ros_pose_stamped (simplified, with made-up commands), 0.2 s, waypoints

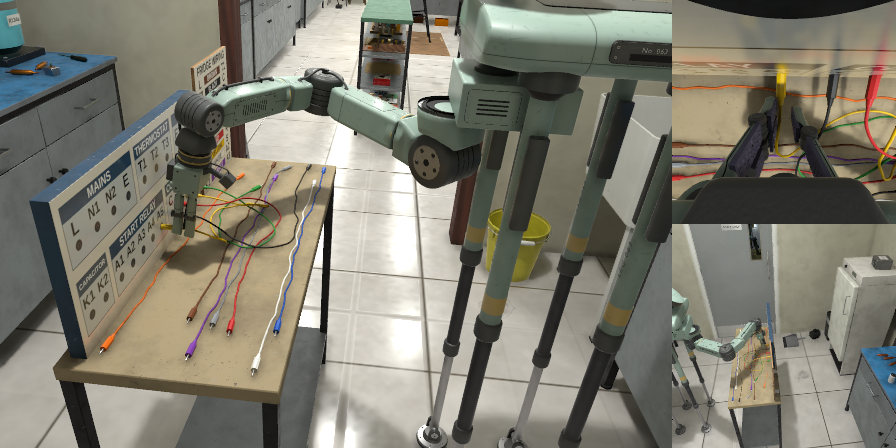R 746 82 850, 20 0 -98, 1 -100 0, 18. Base. Camera 362 1020 1410, 6 -87 -49, -99 -10 4
pose: {position: {x: 0.7461, y: 0.0821, z: 0.8503}, orientation: {x: -0.995, y: -0.005, z: -0.100, w: 0.001}}
gripper: {position: 0.0184}
base: {forward: 0.0000, left: 0.0000, turn_left: 0.000}

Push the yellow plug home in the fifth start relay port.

pose: {position: {x: 0.7300, y: 0.0848, z: 0.8712}, orientation: {x: -0.994, y: -0.009, z: -0.106, w: 0.002}}
